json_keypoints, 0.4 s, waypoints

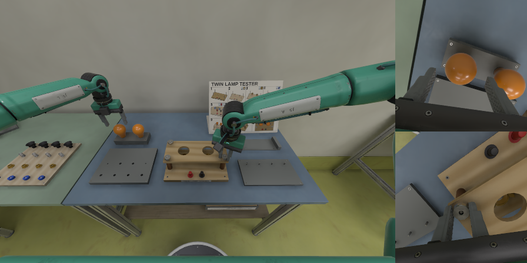R 477 -112 105, 0 0 -100, 40 92 0, 24. L 668 419 129, 0 0 -100, 17 -99 0, 79. Base. Head 0 42. Camera 139 1 552, 74 0 -67, 0 -100 0
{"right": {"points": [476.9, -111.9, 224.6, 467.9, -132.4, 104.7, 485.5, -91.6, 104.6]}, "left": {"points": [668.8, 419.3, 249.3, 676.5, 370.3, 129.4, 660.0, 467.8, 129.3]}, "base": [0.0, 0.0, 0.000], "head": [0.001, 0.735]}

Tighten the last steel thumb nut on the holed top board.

{"right": {"points": [476.6, -112.0, 223.9, 450.2, -121.5, 104.0, 502.3, -102.5, 103.8]}, "left": {"points": [668.9, 419.4, 249.2, 676.6, 370.5, 129.2, 660.1, 468.0, 129.2]}, "head": [-0.002, 0.734]}
